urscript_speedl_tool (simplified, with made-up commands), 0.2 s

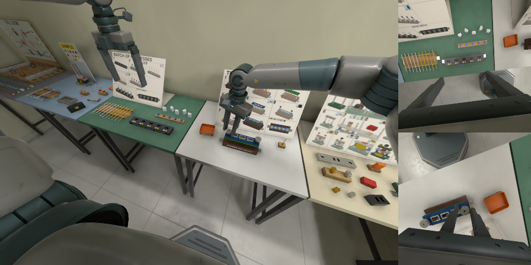R 145 456 448, 0 100 0, -66 0 75, 37. L -289 251 537, 0 100 0, 94 0 -35, 128. Camera 1323, 0 73 69, 100 0 0

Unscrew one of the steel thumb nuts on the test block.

right: speedl(in_tool([0.001, -0.003, 0.004, 0.02, -0.04, 1.95]), a=5)
right: rq_move(181)
left: speedl(in_tool([0.000, 0.000, 0.000, 0.00, 0.00, 0.00]), a=5)
left: rq_move(0)
